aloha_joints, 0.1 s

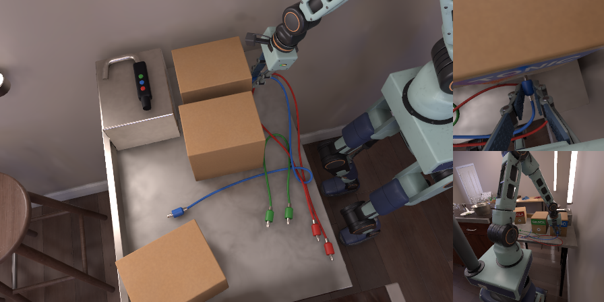R joints 15 21 -19 129 37 12 -66, 425 -238 924, 31 -17 -94, -2 -98 17, 19. Torso joints 370. Base. Camera 638 401 1853, -7 -42 -90, -97 25 -4
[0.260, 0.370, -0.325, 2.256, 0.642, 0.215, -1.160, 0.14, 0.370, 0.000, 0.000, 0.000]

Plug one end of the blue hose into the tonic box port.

[0.214, 0.402, -0.355, 2.203, 0.624, 0.240, -1.115, 0.00, 0.370, 0.000, 0.000, 0.000]
